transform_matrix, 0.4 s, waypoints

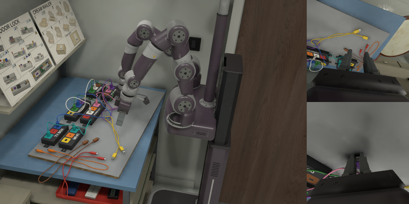R 422 -147 27, -1 -2 -100, -74 67 -1, 15. L 330 262 203, 24 3 -97, -10 100 0, 36. Base. Camera -18 1512 1074, 14 -85 -51, -98 -19 6
right matrix: -0.675 -0.738 -0.010 0.422 -0.738 0.675 -0.022 -0.147 0.023 -0.007 -1.000 0.027; gripper: 0.015
left matrix: -0.967 -0.099 0.236 0.330 -0.096 0.995 0.025 0.262 -0.237 0.002 -0.971 0.203; gripper: 0.036
base: 0.000 0.000 0.000

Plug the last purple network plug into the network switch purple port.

right matrix: -0.675 -0.737 -0.012 0.378 -0.737 0.676 -0.025 -0.126 0.026 -0.008 -1.000 0.043; gripper: 0.010
left matrix: -0.949 -0.300 0.096 0.339 -0.298 0.954 0.035 0.224 -0.103 0.005 -0.995 0.202
